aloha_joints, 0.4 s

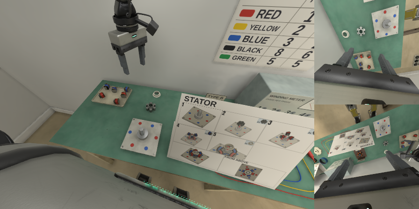R joints 156 10 -115 73 -26 104 -124, 340 -33 1332, 0 0 -100, 0 100 0, 110. L joints 131 44 -125 102 -63 81 -65, 438 219 1080, 0 0 -100, -93 37 0, 74. Torso joints 434. Base. Head 18 51. Camera 112 23 1301, 60 19 -78, 31 -95 0
[2.280, 0.762, -2.184, 1.773, -1.094, 1.408, -1.131, 0.67, 2.726, 0.175, -2.008, 1.277, -0.462, 1.808, -2.169, 1.00, 0.434, 0.000, 0.000, 0.000, 0.313, 0.891]

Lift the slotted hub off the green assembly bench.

[2.037, 0.716, -2.187, 1.775, -1.273, 1.221, -0.516, 0.67, 2.726, 0.175, -2.008, 1.274, -0.462, 1.811, -2.169, 1.00, 0.433, 0.000, 0.000, 0.000, 0.313, 0.891]
